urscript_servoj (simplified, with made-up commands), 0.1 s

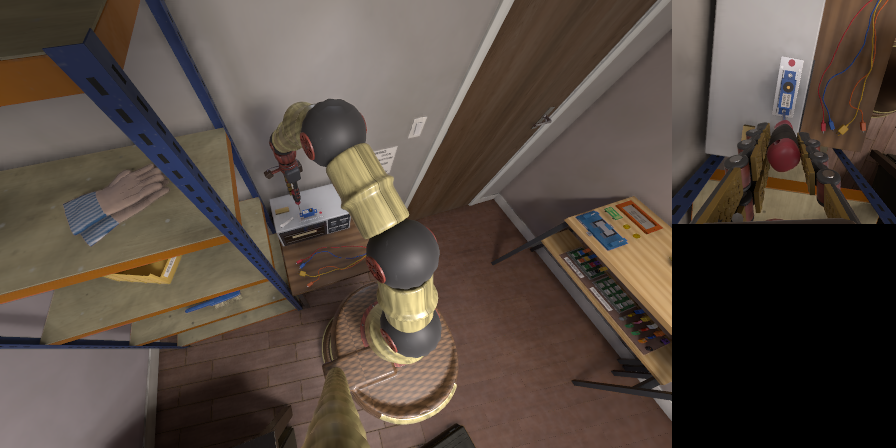R joints -14 28 29 76 0 47 92, 658 160 207, -1 0 -100, -98 -22 1, 29. Torso joints 440. Base. Camera 43 174 1003, 46 -15 -88, -30 -95 0
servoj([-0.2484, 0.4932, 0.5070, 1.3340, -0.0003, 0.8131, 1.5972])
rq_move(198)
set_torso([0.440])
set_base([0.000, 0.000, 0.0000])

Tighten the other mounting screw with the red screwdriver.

servoj([-0.2482, 0.4893, 0.5088, 1.3375, 0.0024, 0.8081, 1.0804])
rq_move(216)
set_base([0.000, 0.000, 0.0001])
